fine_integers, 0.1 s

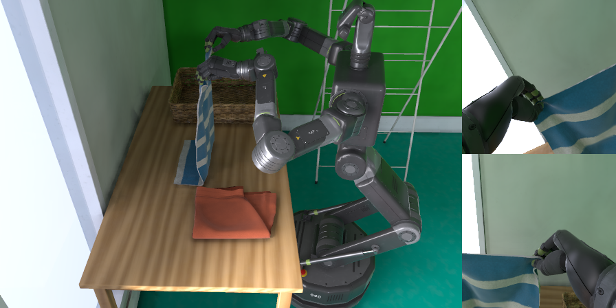R 569 -11 454, 47 65 -60, 83 -8 56, 0, tips 16 38 125, 22 50 126, 3 46 124, -13 47 122, -27 49 110. L 512 210 455, 69 -7 -72, -72 -17 -67, 0, tips 15 -47 121, 20 -62 126, 4 -58 126, -12 -52 122, -28 -54 109. Base. Camera 99 1342 1080, 21 -75 -62, -96 -27 0
56928,-1150,45361,-17902,-20738,-13684,0,1565,3804,12493,2168,5020,12564,250,4645,12419,-1270,4711,12195,-2722,4910,10958,51204,21031,45475,-19466,16790,-8530,0,1470,-4676,12051,1973,-6179,12601,393,-5849,12561,-1244,-5234,12181,-2802,-5439,10947,0,0,0

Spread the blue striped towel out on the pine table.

54409,-2122,40875,-17643,-20955,-12586,0,1916,7256,10746,1875,2925,11529,479,3987,12021,-1270,4710,12197,-2726,4949,10955,48766,20154,40974,-19974,17437,-7949,0,1931,-6715,10981,2003,-4219,11856,463,-4860,12085,-1245,-5227,12182,-2800,-5435,10948,1,5,2
